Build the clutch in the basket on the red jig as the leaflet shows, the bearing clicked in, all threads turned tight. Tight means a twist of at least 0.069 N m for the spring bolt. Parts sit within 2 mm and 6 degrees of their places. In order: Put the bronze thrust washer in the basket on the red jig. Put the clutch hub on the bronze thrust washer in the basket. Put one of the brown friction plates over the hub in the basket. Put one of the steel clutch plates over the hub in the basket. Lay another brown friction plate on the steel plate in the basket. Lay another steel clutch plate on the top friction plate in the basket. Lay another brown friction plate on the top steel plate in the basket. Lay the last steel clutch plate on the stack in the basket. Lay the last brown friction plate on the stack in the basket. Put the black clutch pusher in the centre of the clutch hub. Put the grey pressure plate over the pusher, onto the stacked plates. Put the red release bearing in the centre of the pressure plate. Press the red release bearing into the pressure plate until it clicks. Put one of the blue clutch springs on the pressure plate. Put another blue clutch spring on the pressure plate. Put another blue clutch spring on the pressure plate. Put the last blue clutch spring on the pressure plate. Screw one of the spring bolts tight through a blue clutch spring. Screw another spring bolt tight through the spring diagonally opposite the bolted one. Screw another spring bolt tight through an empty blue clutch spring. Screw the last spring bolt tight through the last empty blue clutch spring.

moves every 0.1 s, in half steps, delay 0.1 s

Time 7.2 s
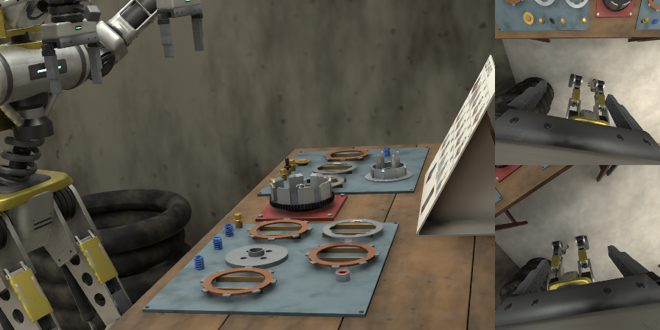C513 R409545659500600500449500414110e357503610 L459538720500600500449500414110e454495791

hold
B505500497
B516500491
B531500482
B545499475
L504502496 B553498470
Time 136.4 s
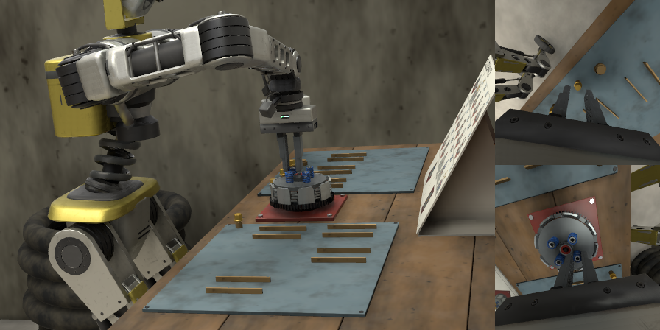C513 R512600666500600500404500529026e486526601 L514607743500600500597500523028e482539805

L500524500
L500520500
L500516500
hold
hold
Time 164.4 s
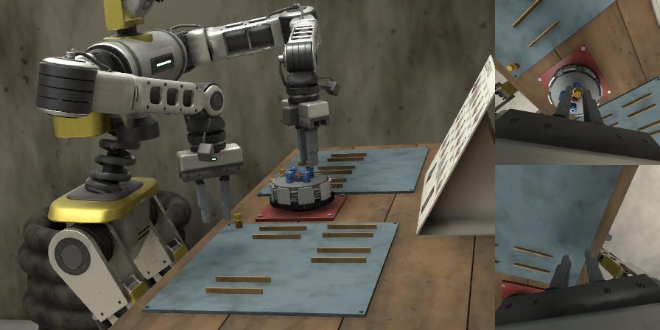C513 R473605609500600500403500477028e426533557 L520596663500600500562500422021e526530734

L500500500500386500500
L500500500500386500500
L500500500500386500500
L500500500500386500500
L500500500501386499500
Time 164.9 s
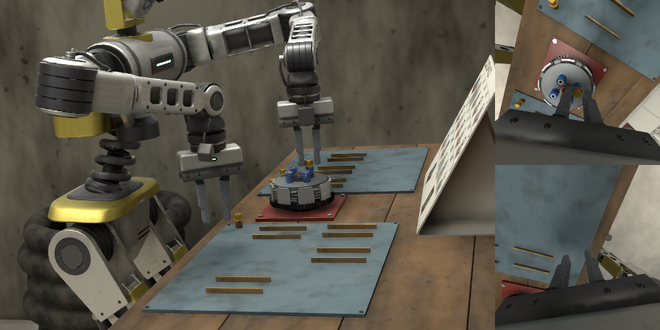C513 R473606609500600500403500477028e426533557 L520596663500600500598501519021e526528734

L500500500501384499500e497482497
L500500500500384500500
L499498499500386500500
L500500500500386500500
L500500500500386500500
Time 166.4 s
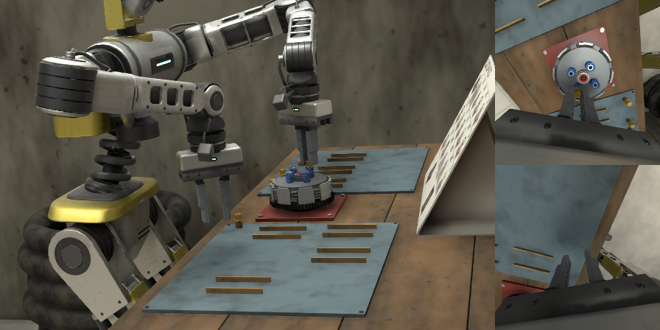C513 R473606609500600500403500477028e426533557 L520596663500600500436500577012e525522733

L500500500500586500495
L500500500500608500500
L500500500500612500500
L500500500500614500500
L500500500500614500500e500502500
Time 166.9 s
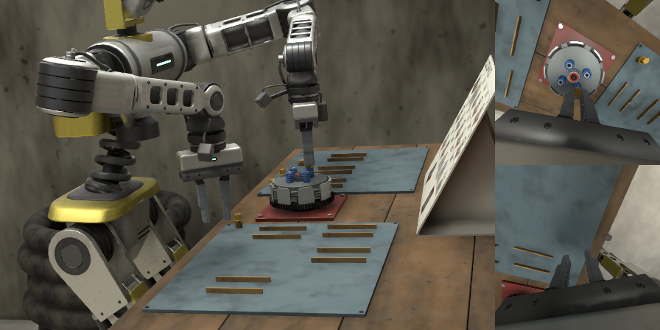C513 R473606609500600500403500477028e426533557 L520596663500600500526500597012e525526733

L500500500500614500500
L500500500500616500500
L500500500500616500500
L500500500500614500500
L500500500500614500500
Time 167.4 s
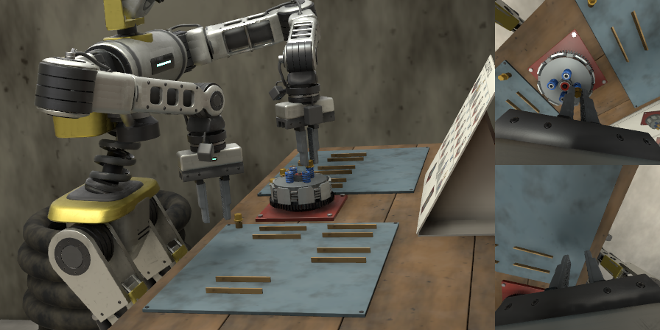C513 R473605609500600500403500477028e426533557 L520596663500600500598500521012e526528734

L499500499500614500500
L499500499500614500500
L499500499500614500500e500500500
L499500499500614500500
L499500499500614500500
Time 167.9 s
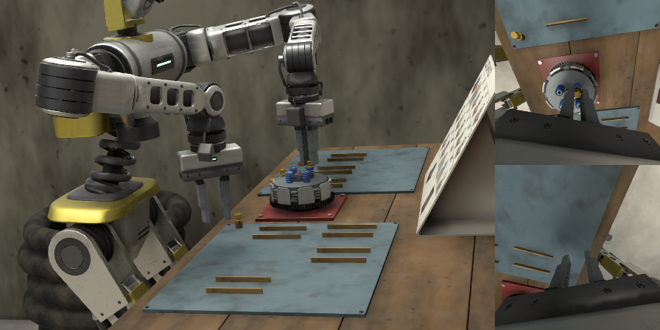C513 R473606609500600500403500477028e426533557 L520596663500600500564500423012e526530734

L500500500500614500500
L500500500499616501500
L499500499500616500500
L499500499500614500500
L500500500500614500500e500500500
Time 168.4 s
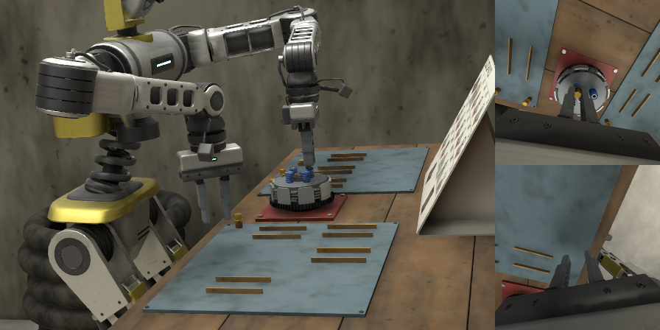C513 R473605609500600500403500477028e426533557 L520596663500600500461500408012e526532734

L500500500500614500500
L500500500500614500500
L500500500500612500500
L500500500500576500500
hold
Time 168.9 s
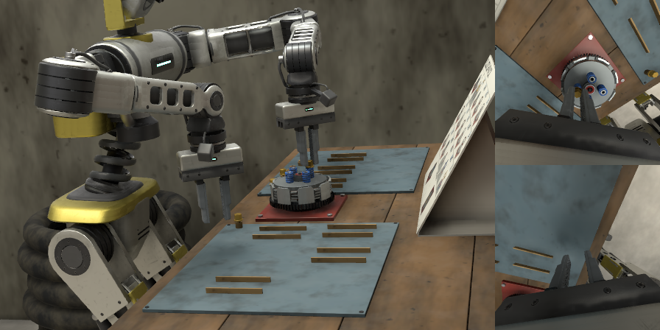C513 R473606609500600500403500477028e426533557 L520596663500600500402500480012e526533734

L500500500500504500500
hold
L500500500500500500510
L500500500500500500509
hold
hold
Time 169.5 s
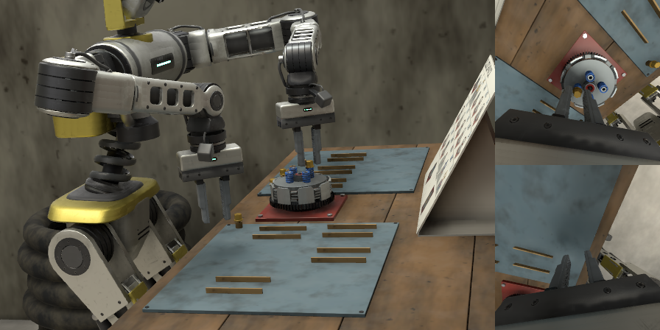C513 R473606609500600500403500477028e426533557 L520596663500600500402500482021e526533734

L500500500500496500500
L500500500500460500500
L500500500500416500500
L500500500500392500500e499488499
L500500500500386500500
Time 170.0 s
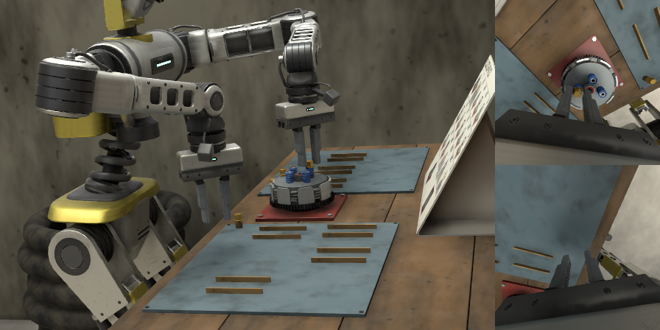C513 R473606609500600500403500477028e426533557 L520597663500600500418500443021e526532734

L500498500500386500500
L500500500500386500500
L500500500500386500500
L500500500500386500500
L500500500500386500500
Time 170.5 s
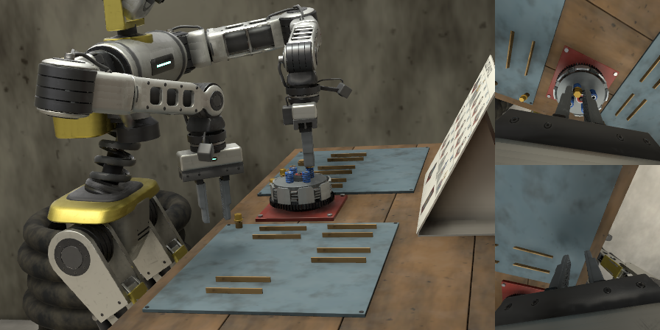C513 R473605609500600500403500477028e426533557 L520596663500600500513500401021e526531734

L500500500500386500500e499486499
L500500500500386500500
L500500500500386500500
L500500500500386500500
L500500500500386500500
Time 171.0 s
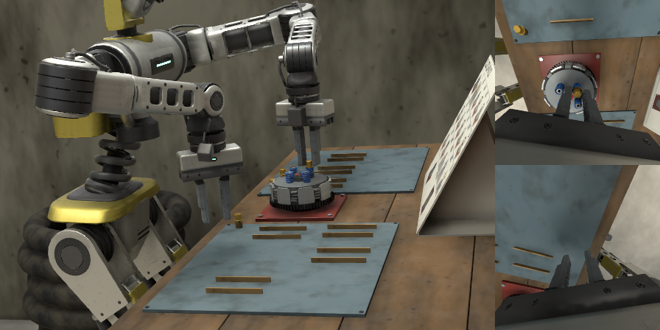C513 R473606609500600500403500477028e426533557 L520596663500600500594500465021e526529734

L500500500500386500500
L500500500500386500500
L500500500500386500500
L499500501500386500500e499488499
L499500501500384500500
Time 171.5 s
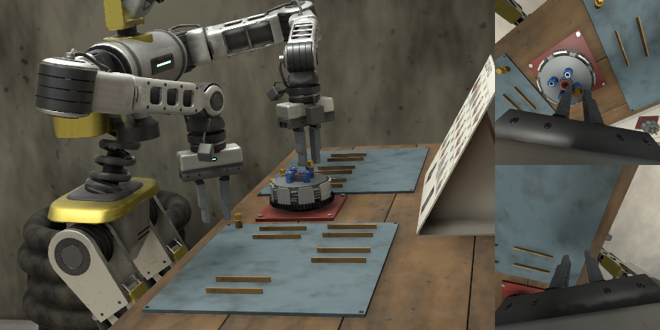C513 R473605609500600500403500477028e426533557 L520596663500600500574500567021e526527734

L499500499501384499500
L500500500501386499500
L501500499500386500500e497486497
L500500500499386501500
L500500500500390500500
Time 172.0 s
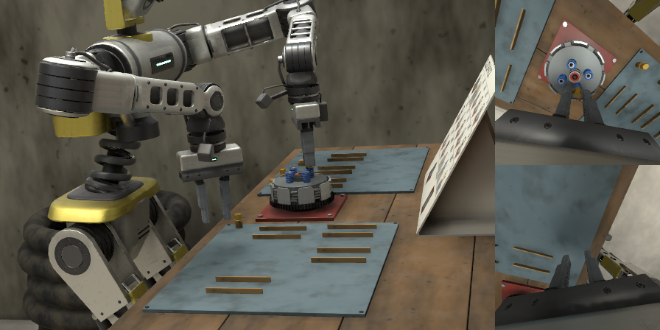C513 R473606609500600500403500477028e426533557 L520596663500600500474500597021e525524733

L500500500500426500500
L500500500500470500493
hold
L500500500500500500493
L500500500500500500494
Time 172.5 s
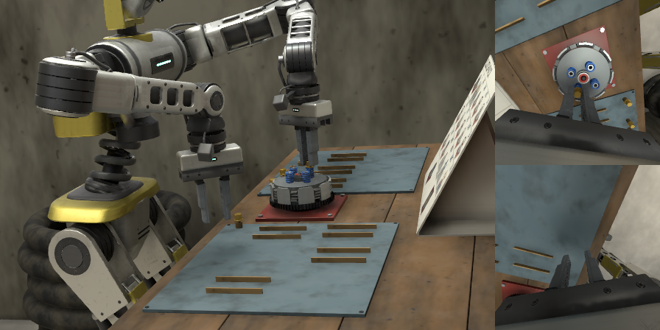C513 R473605609500600500403500477028e426533557 L520596663500600500435500576014e525523733

hold
hold
L500500500500504500500
L500500500500540500495
L500500500500586500500
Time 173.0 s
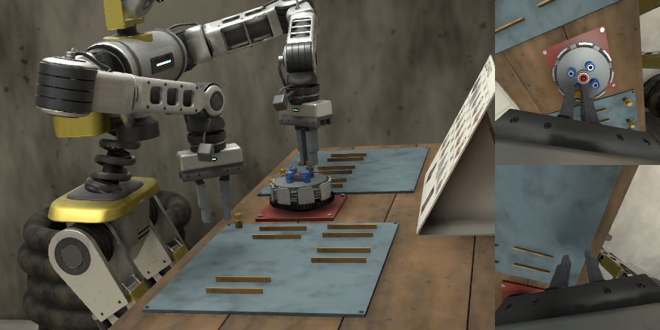C513 R473606609500600500403500477028e426533557 L520596663500600500439500579012e525523733

L500500500500608500500
L500500500500614500500e501508501
L500500500500614500500
L500500500500614500500
L500500500500614500500
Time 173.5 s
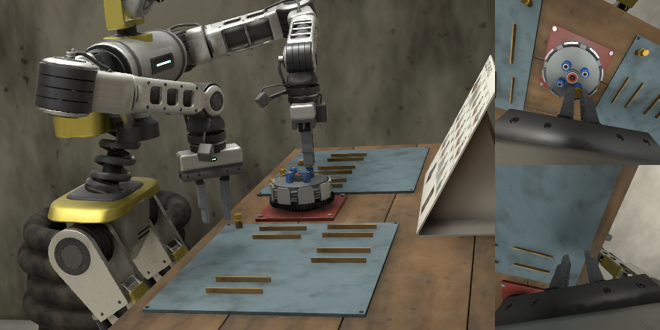C513 R473606609500600500403500477028e426533557 L520596663500600500536500593012e525526733

L500500500500614500500
L500500500500614500500e500502500
L500500500500614500500
L500500500500616500500
L499500499500616500500
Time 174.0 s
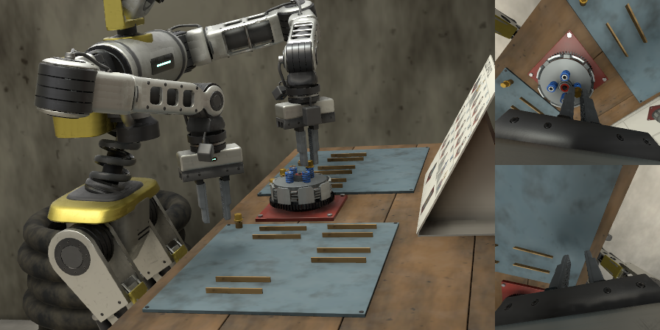C513 R473606609500600500403500477028e426533557 L520597663500600500599500511012e526529734

L499500499500614500500
L499500499500614500500
L500500500500614500500
L500500500500614500500e500500500
L500500500500614500500
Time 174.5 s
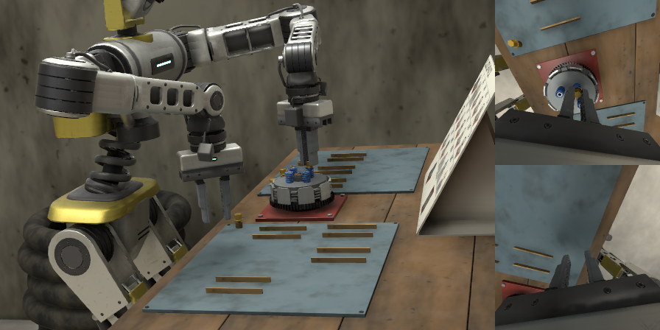C513 R473605609500600500403500477028e426533557 L520597663500600500555500417012e526531734

L499500499500614500500
L499500499500614500500
L499500499500614500500
L500500500500616500500
L500500500500616500500
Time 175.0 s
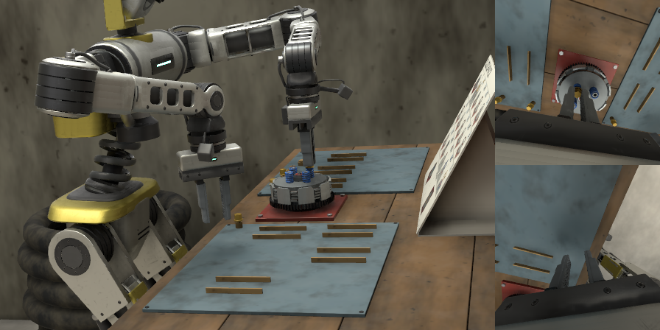C513 R473606609500600500403500477028e426533557 L520597663500600500452500412012e526533734

L500500500500614500500e500500500
L500500500500610500500
L500500500500574500500
L500500500500530500500
hold
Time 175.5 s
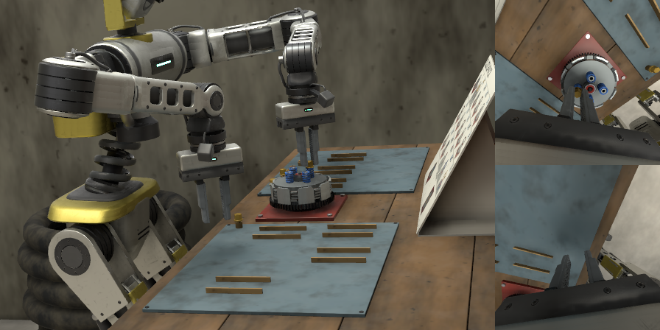C513 R473606609500600500403500477028e426533557 L520597663500600500402500481012e526533734

hold
L500500500500500500510
L500500500500500500509
L500500500500496500500
L500500500500460500500
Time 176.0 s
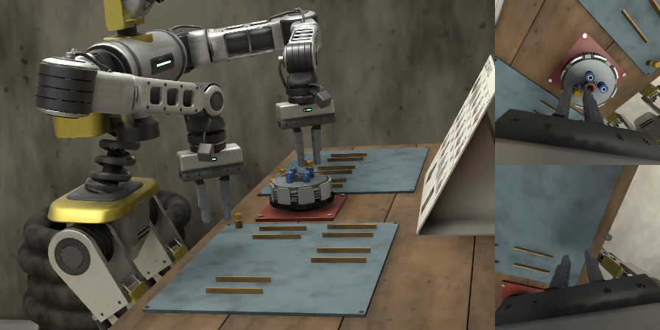C513 R473606609500600500403500477028e426533557 L520597663500600500402500482021e526533734

L500500500500414500500
L500500500500392500500
L500500500500386500500e499488499
L500500500500386500500
L500500500500386500500
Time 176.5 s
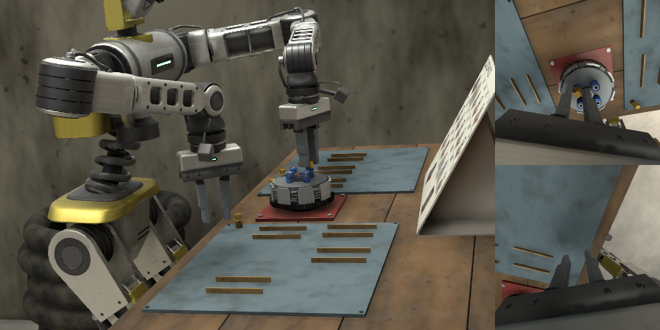C513 R473606609500600500403500477028e426533557 L520597663500600500450500414021e526532734

L500498500500386500500
L500500500500386500500
L500500500500386500500
L500500500500386500500
L500500500500386500500e500492500
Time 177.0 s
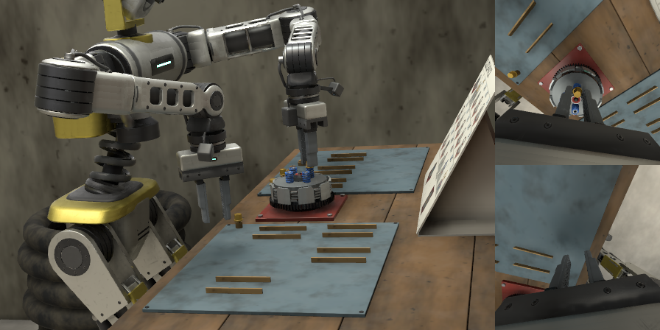C513 R473605609500600500403500477028e426533557 L520597663500600500553500415021e526531734

L500500500500386500500
L500500500500384500500
L500502500500384500500e499492499
L500500500500386500500
L500498500499386499500
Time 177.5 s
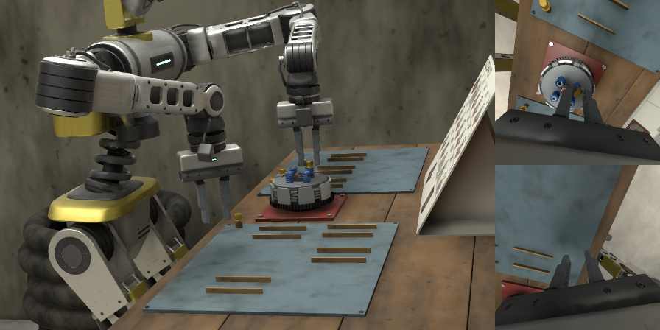C513 R473606609500600500403500477028e426533557 L520597663500600500600500509021e526529734

L500500500500386500500
L500500500500386500500e497486497
L500500500500386500500
L499500499500386500500
L500500500500386500500
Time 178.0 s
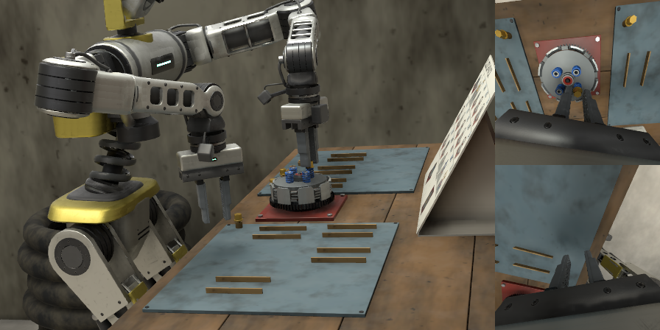C513 R473606609500600500403500477028e426533557 L520597663500600500539500592021e525526733

L500500500500386500500
L500500500500386500500
L500500500500390500500e497484494
L500500500500424500500
L500500500500470500493
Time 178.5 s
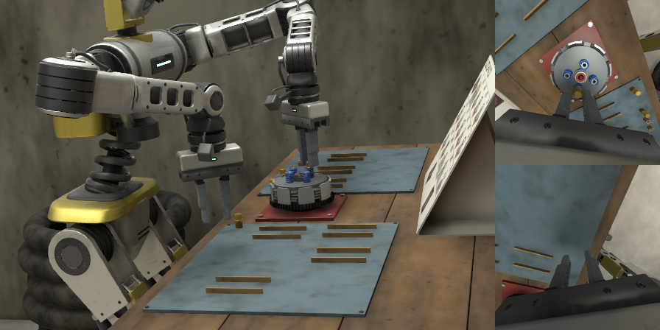C513 R473605609500600500403500477028e426533557 L520597663500600500440500580021e525523733

hold
L500500500500500500495
hold
L500500500500504500500
L500500500500540500500
